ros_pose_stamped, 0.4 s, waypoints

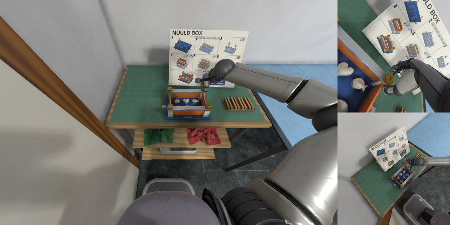R 578 -189 866, 0 0 -100, 100 -3 0, 36, tips 13 15 105, 20 63 105, 5 64 105, -8 33 55. Base. Head 0 54. Camera 124 -2 1279, 58 0 -81, 0 -100 0
pose: {position: {x: 0.5783, y: -0.1894, z: 0.8658}, orientation: {x: -0.717, y: -0.697, z: 0.000, w: 0.000}}
gripper: {position: 0.0360}
thumb: {thumb_x: 0.0125, thumb_y: 0.0150, thumb_z: 0.1045}
index: {index_x: 0.0200, index_y: 0.0633, index_z: 0.1053}
middle: {middle_x: 0.0052, middle_y: 0.0638, middle_z: 0.1052}
ring: {ring_x: -0.0084, ring_y: 0.0335, ring_z: 0.0552}
base: {forward: 0.0000, left: 0.0000, turn_left: 0.000}
head: {pan: -0.001, tilt: 0.949}

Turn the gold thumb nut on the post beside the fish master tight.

pose: {position: {x: 0.5779, y: -0.1886, z: 0.8662}, orientation: {x: -0.552, y: -0.834, z: 0.001, w: 0.001}}
gripper: {position: 0.0364}
thumb: {thumb_x: 0.0126, thumb_y: 0.0149, thumb_z: 0.1045}
index: {index_x: 0.0199, index_y: 0.0632, index_z: 0.1051}
middle: {middle_x: 0.0052, middle_y: 0.0636, middle_z: 0.1052}
ring: {ring_x: -0.0084, ring_y: 0.0336, ring_z: 0.0544}
base: {forward: 0.0001, left: 0.0001, turn_left: 0.000}
